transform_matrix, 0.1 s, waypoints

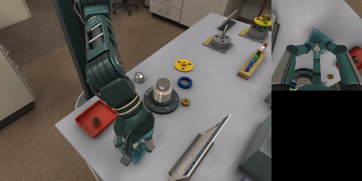R 646 -228 40, 0 0 -100, -98 -21 0, 12, tips 0 -14 152, 13 7 152, -12 7 153. Base. Camera 831 -360 516, -53 40 -74, 62 79 -2
matrix: 0.213 -0.977 -0.003 0.646 -0.977 -0.213 -0.003 -0.228 0.002 0.003 -1.000 0.040; gripper: 0.012; thumb: 0.000 -0.014 0.152; index: 0.013 0.007 0.152; middle: -0.012 0.007 0.153
base: 0.000 0.000 0.000

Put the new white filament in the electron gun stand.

matrix: 0.208 -0.978 0.010 0.646 -0.978 -0.208 -0.001 -0.228 0.003 -0.010 -1.000 0.047; gripper: 0.000; thumb: 0.000 0.001 0.145; index: -0.004 -0.003 0.141; middle: 0.008 -0.004 0.140
